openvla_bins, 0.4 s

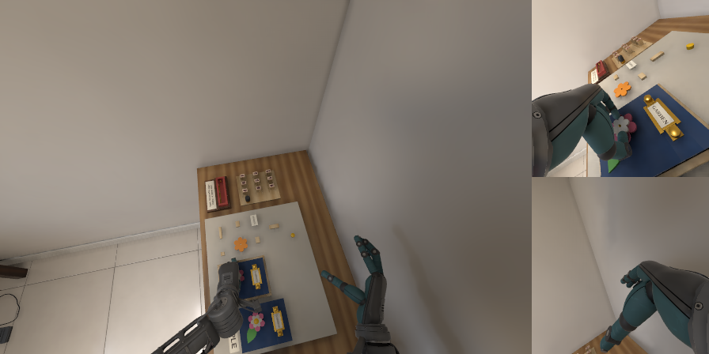R 185 196 532, -46 -50 73, 66 -75 -10, 96, tips 15 -12 123, 21 106 124, 4 106 125, -13 107 122. L -105 351 783, 2 47 88, 19 86 -46, 15, tips 17 -25 107, 17 -66 109, 6 -44 67, -10 -41 60. Base. Camera 901, 0 -50 -87

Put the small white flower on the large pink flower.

128 128 128 128 128 128 255 128 128 128 128 128 128 128 128 128 128 128 128 141 110 115 128 131 133 54 128 130 128 128 124 128 128 128 130 128 128 131 128 128 128
